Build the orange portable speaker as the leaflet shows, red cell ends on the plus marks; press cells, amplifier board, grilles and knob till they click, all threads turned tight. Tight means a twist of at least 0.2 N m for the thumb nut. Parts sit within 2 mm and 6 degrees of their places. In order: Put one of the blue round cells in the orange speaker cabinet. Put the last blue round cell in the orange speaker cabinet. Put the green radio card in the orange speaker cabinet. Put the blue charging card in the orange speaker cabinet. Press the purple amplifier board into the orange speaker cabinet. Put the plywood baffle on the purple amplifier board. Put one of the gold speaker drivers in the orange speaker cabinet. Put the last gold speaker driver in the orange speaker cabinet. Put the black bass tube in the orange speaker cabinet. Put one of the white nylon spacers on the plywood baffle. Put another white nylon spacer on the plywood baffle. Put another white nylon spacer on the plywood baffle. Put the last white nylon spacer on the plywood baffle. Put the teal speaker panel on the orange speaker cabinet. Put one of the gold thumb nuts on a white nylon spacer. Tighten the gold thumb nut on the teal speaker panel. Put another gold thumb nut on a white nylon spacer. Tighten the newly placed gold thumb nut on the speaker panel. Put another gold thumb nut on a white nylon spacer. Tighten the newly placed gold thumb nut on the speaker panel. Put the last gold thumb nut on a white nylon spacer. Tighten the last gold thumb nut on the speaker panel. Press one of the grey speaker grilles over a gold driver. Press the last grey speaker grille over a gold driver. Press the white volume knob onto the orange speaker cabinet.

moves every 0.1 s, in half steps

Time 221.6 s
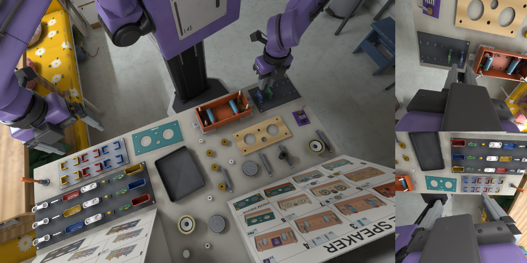C568 R419602288500600500416500445094e458532361 L544646348500600499407499464020e594569413

L552544522
L528540513
hold
hold
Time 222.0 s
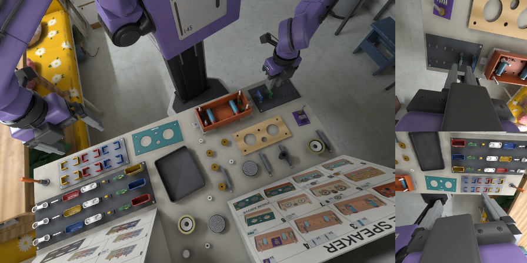C568 R419603288500600500416500445094e458532361 L551652351500600500407500464020e597572416

L502504500
hold
hold
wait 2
L498514502
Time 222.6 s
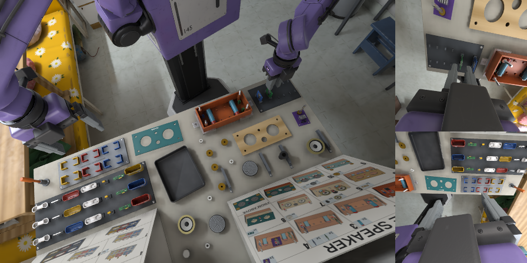C568 R419603288500600500416500445094e458532361 L551653351500600500407500464020e597572416

L498528502
L498544502
L500552502
L500548500
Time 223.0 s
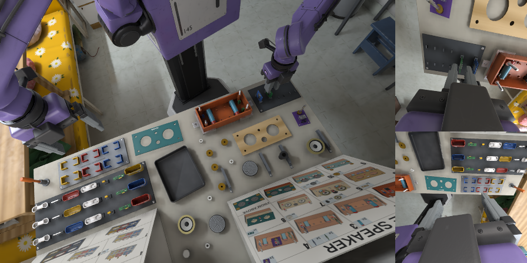C568 R419603288500600500416500445094e458532361 L551658351500600500407500464020e597574415

L500540500
hold
hold
hold
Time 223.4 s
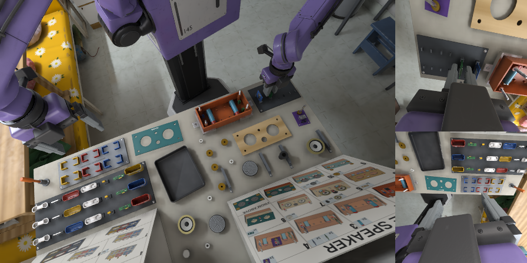C568 R419603288500600500416500445094e458532361 L551663351500600500407500464020e597576413

hold
L500502500500500500480
hold
hold
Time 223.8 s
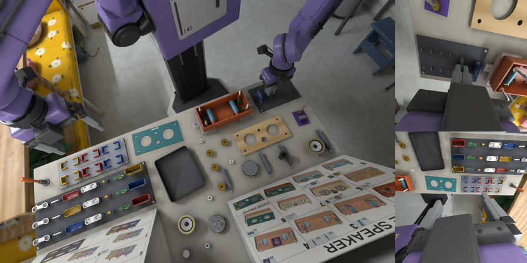C568 R419603288500600500416500445094e458532361 L551663351500600500407500464004e597577413

hold
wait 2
L500480500
L498456500
L491424496
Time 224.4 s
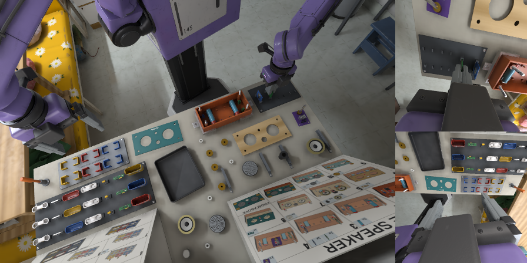C568 R419603288500600500416500445094e458532361 L551660351500600500407500464004e597576414

L479404493
L453402481
L429414471
L405434460
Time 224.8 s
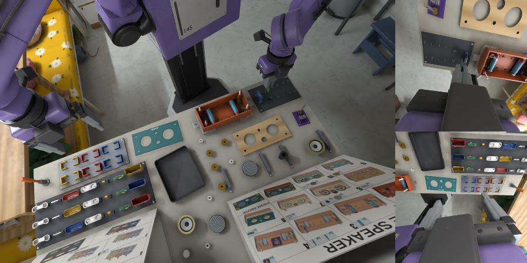C568 R419602288500600500416500445094e458532361 L543646348500600500407500464004e594569413

L391454455
L393488455
L404524462
L432562474
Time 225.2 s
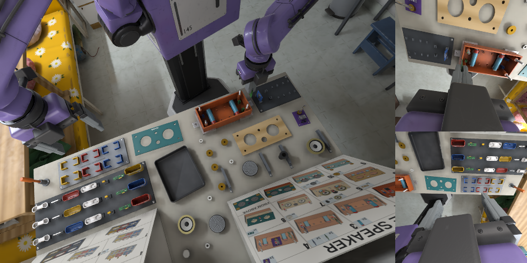C568 R418603288500600500416500445094e458532361 L527644341501600501407501464004e584567401

L460586485
L483584494
L495568497
L498542500
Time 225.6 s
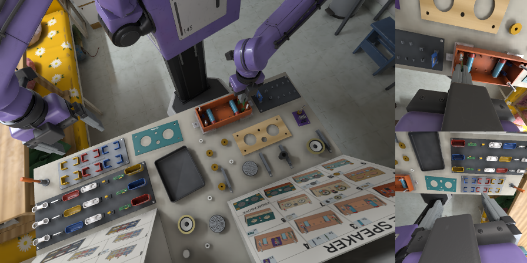C568 R419603288500600500416500445094e458532361 L524656340500600500407500464004e582573394

hold
hold
hold
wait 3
L500502500
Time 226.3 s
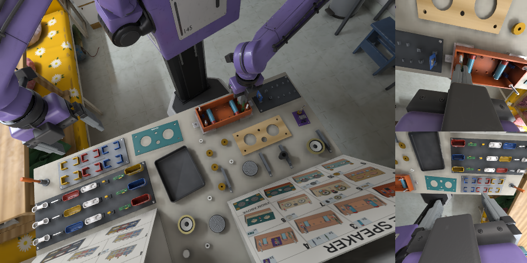C568 R419603288500600500416500445094e458532361 L524658340500600500407500464004e582574394

L500506500500502500500
L500510500
L500514500
L500514500
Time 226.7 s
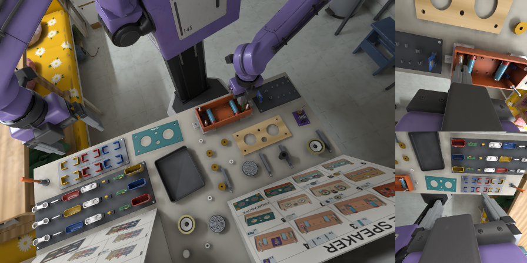C568 R419603288500600500416500445094e458532361 L524659340500600500406500465004e582575393

L500516500
L500516500
L500516500
L500516500
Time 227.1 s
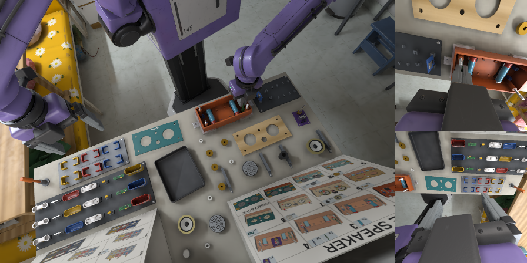C568 R419603288500600500416500445094e458532361 L524662340500600500406500465004e582576393

L500514500
L500512500
hold
hold
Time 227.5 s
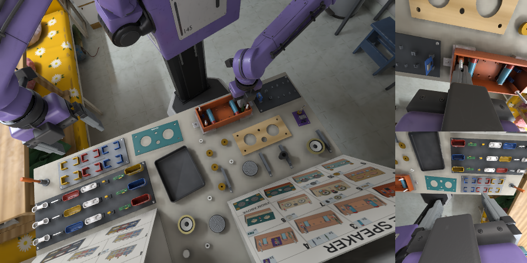C568 R419603288500600500416500445094e458532361 L524663340500600500406500465004e582577392

hold
L500502500500500500510
L500500500500500500505
hold
hold
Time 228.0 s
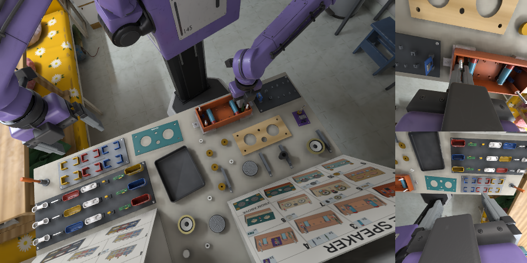C568 R418603288500600500416500445094e458532361 L524664340500600500406500465008e582577392

L500496502
L500482502
L500464500
L502438500
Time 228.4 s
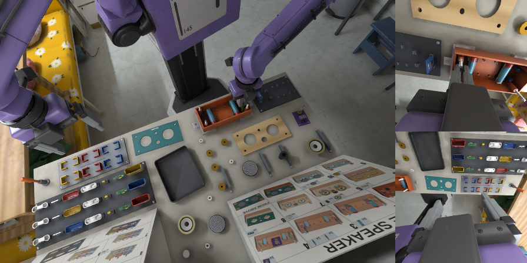C568 R419603288500600500416500445094e458532361 L524661340500600500406500465008e582576393

L507418504
L524414512
L543424520
L563450529
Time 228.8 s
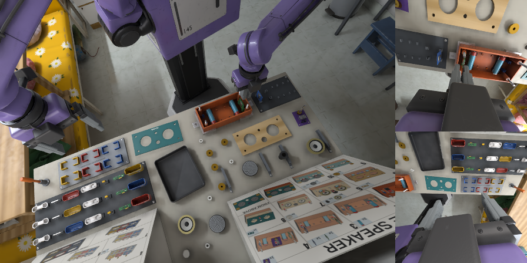C568 R418603288500600500416500445094e458532361 L527649341500600500406500465008e584570398

L577476532502500500511
L577506532
L565528529
L545538520
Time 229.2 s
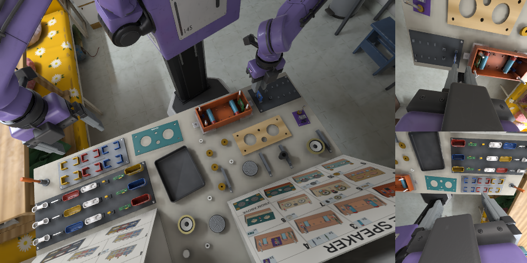C568 R419602288500600500416500445094e458532361 L538648346500600500406500465019e590569407

L524538512
L511528505
hold
hold
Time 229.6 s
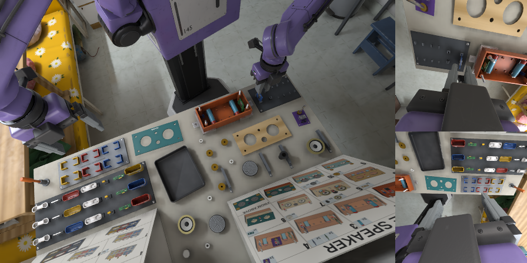C568 R419603288500600500416500445094e458532361 L541653347500600500406500465019e592571408

hold
hold
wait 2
L500512500
L500528500
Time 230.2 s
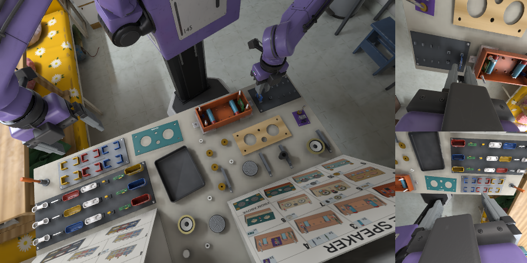C568 R419603288500600500416500445094e458532361 L541653347500600500406500465019e592571408

L500544500
L500552500498500500500
L500548500
L500540502
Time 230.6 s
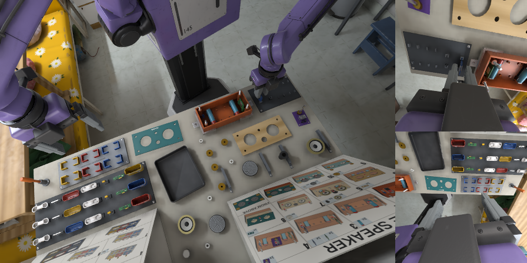C568 R419603288500600500416500445094e458532361 L541660347500600500406500465019e592575406

L500526502
hold
hold
hold
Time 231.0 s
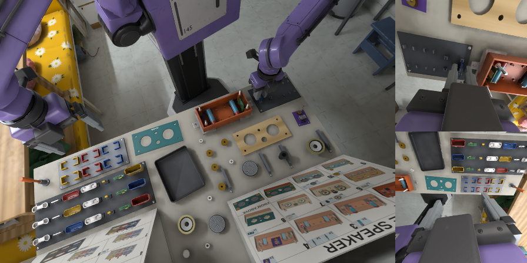C568 R419603288500600500416500445094e458532361 L541664347500600500406500465019e593576406

hold
L500500500500500500480
hold
hold
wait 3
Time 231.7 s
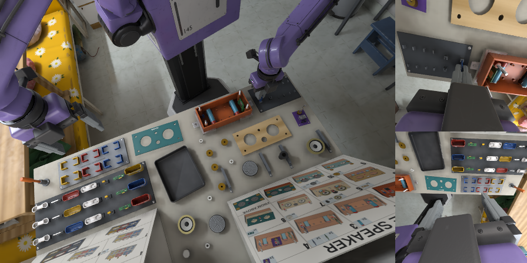C568 R419603288500600500416500445094e458532361 L541664347500600500406500465004e593576406

L500478500
L500454500
L498418500
L494392499
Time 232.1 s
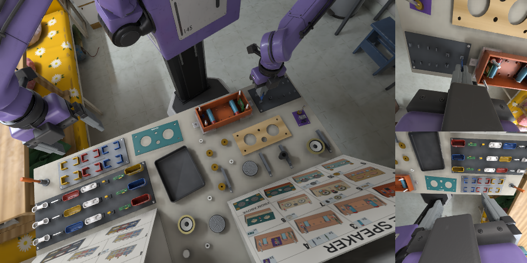C568 R419603288500600500416500445094e458532361 L541656347500600499406500465004e593573407

L476388490
L451398481
L419426469
L395452457
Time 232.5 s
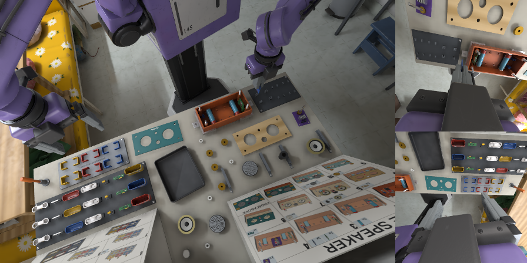C568 R419602288500600500416500445094e458532361 L533641344500600500406500465004e588566407

L378470451
L368480447
L363484446
L360486447
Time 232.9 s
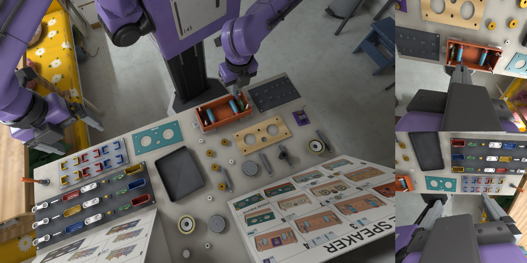C568 R419603288500600500416500445094e458532361 L513637336501600500406501465004e575565393

L362492448
L370504450
L391534457
L415564466
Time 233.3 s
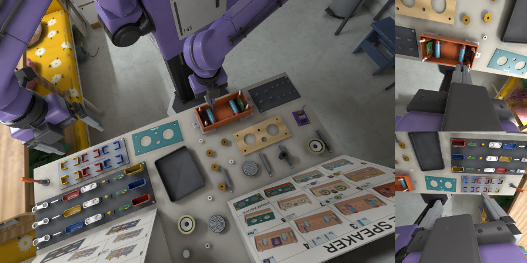C568 R418603288500600500416500445094e458532361 L494639329501600500406501465004e558567382

L445592479
L472604487
L489594495
L498574500e493532486
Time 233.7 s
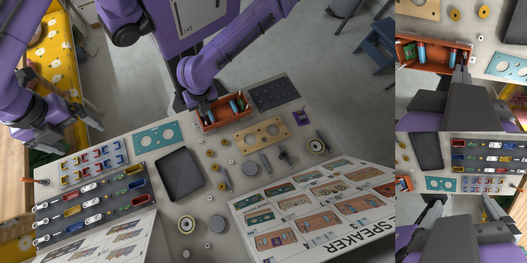C568 R419603288500600500416500445094e458532361 L489654327500600500406500465004e552575377

L500546500
hold
hold
hold
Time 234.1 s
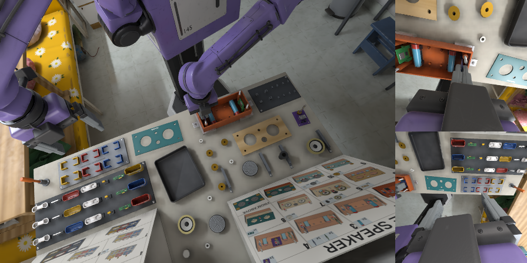C568 R418603288500600500416500445094e458532361 L489658327500600500406500465004e552577376

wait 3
L500502500
L500506500
L500510500
L500512500
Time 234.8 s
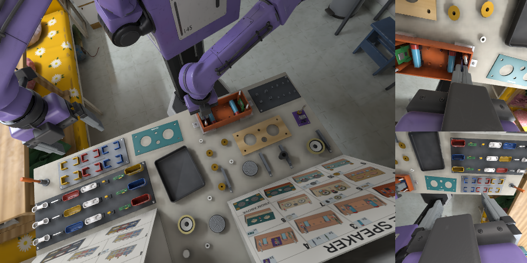C568 R419603288500600500416500445094e458532361 L489659327500600500406500465004e552578376

L500514500
L500514500
L500516502
L500516500
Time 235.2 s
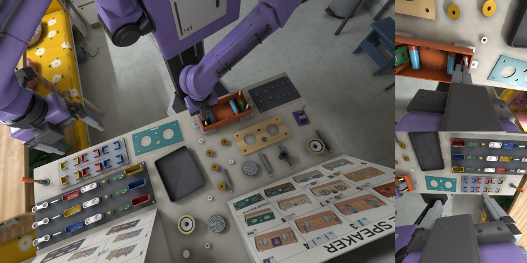C568 R419603288500600500416500445094e458532361 L489661327500600500406500465004e552579375

L500516500
L500516500
L500512500
L500508500
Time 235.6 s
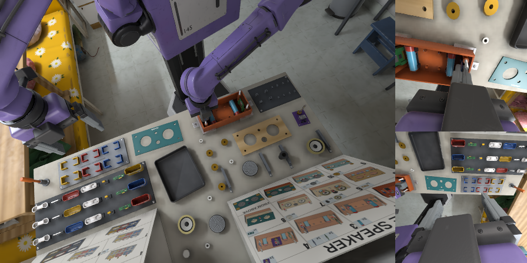C568 R419603288500600500416500445094e458532361 L489663327500600500406500465004e552580375

hold
hold
L500500500500500500510
L500500500500500500505
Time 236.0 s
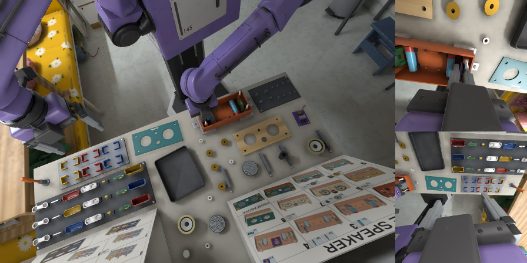C568 R419603288500600500416500445094e458532361 L489664327500600500406500465014e551580375

hold
hold
L500496500
L500478500
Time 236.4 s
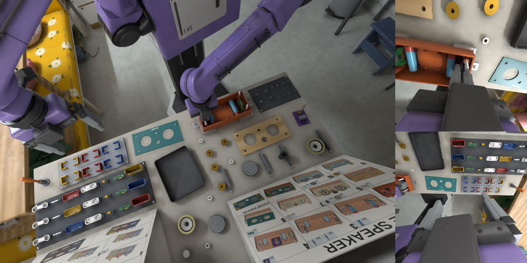C568 R418603288500600500416500445094e458532361 L489663327500600500406500465008e551580375

L502454500
L506424501
L512406501500496500500
L531410501500480500500
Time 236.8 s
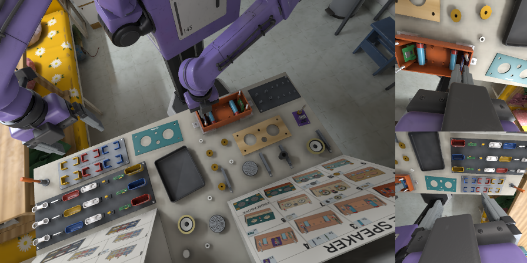C568 R418603288500600500416500445094e458532361 L490652327500600499407500464008e553575377

L553428500502458500500
L578456499502426500500
L597476498502398500523
L613492499502378500500
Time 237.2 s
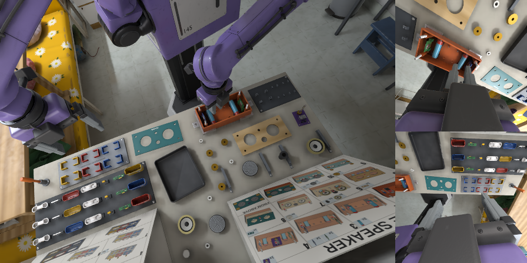C568 R418603288500600500416500445094e458532361 L502645326500600500428500431030e560571381

L626498498500370500500
L633502500500366500500e574492546
L633504500500368498500
L625504500502376498500
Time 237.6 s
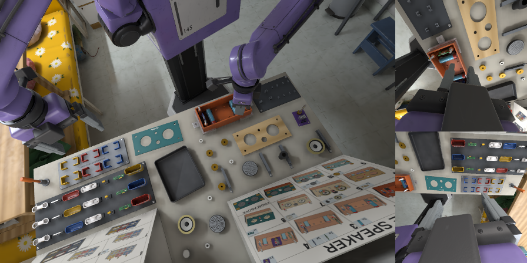C568 R419602288500600500416500445094e458532361 L522645326500600500491500400031e572570388

L615504500502386500500
L613502499500388500500
L617504498500386500500
L624502498500380498500
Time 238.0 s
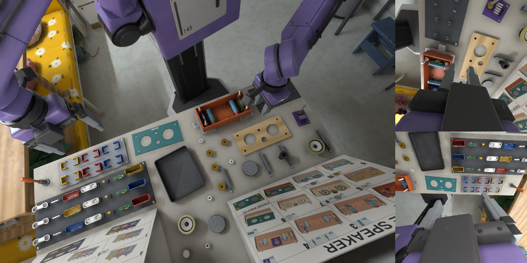C568 R418603288500600500416500445094e458532361 L540646326499600500551500414031e581570395

L632504497500372498500
L636504498500368500500
L635504500500366500500
L625504500500366500500
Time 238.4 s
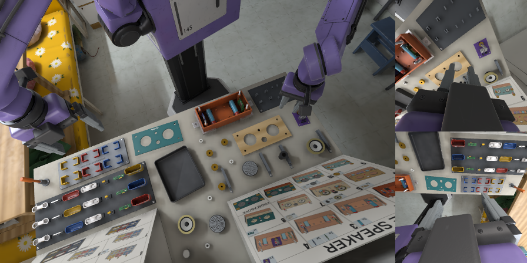C568 R419603288500600500416500445094e458532361 L561646325499600500595501467031e588572402

L611506501500372498500
L593516499500400498500
L576530499500432498500
L551540499500462500500
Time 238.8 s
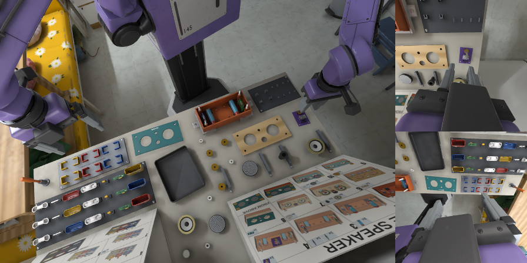C568 R418603288500600500416500445094e458532361 L575649325500600500598500519031e591574405

L531542499
L514532501
hold
hold
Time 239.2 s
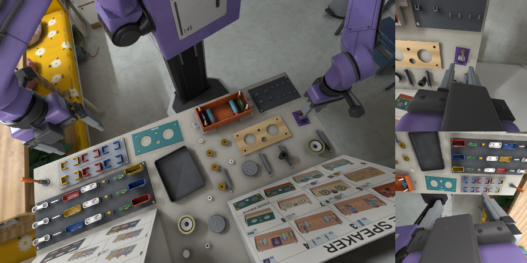C568 R419603288500600500416500445094e458532361 L578654325499600500597501525031e593577405

hold
hold
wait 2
L500514500
L500528502500498498500
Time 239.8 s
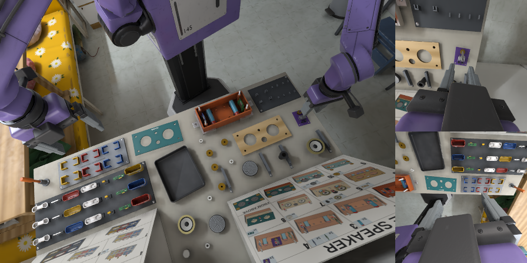C568 R418603288500600500416500445094e458532361 L578655325500600500597501524031e593577405

L500546502
L500556502
L500562502
L500562502
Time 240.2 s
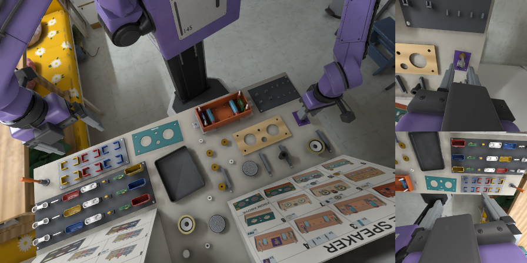C568 R419603288500600500416500445094e458532361 L578663325500600500597500525031e593581403

L500554502
L500542500
L500526500
hold
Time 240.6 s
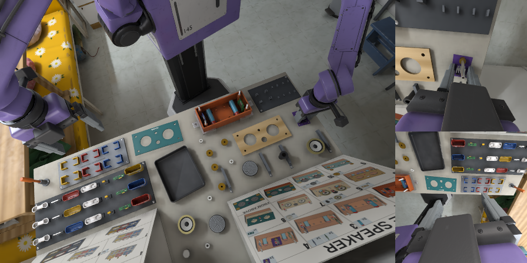C568 R419603288500600500416500445094e458532361 L578670325500600500597500525031e593584402

hold
L500502502
L500500502500500500468
hold
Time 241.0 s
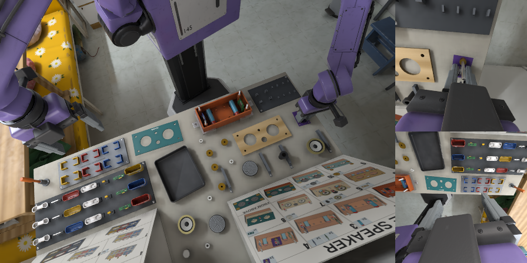C568 R419603288500600500416500445094e458532361 L578670325500600500597500525019e593585402

L500500500
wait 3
L500478500
L498452502
L487420501
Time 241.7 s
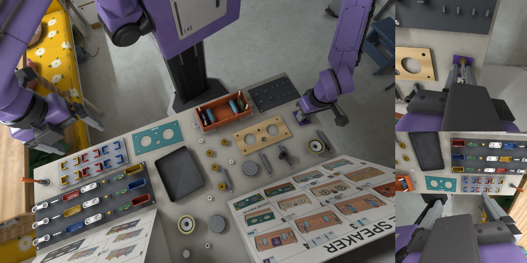C568 R419603288500600500416500445094e458532361 L578668325500600500597500525019e593584403

L469400503
L437406506500498500500
L408422510502496500500
L380444512502494500500
